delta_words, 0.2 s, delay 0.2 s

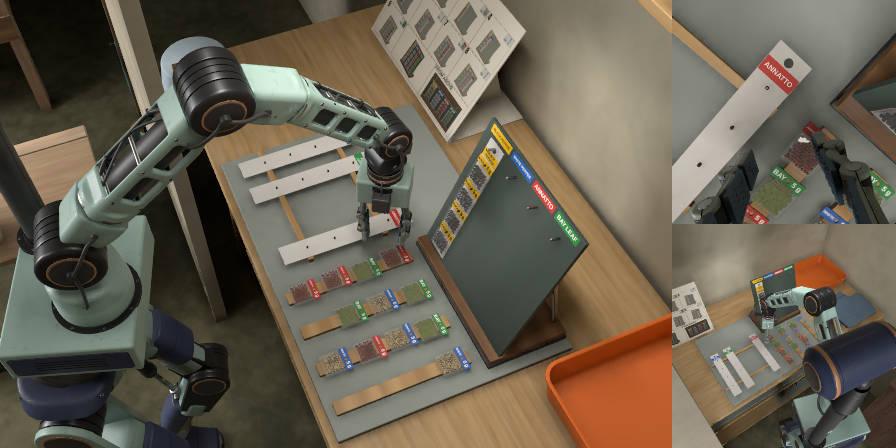R 55 1230 893, 0 100 1, 98 0 -20, 57. Base. Camera 1303, -2 80 60, 100 3 0

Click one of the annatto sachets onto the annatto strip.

R right 17 near 8 cw 30 B500500500
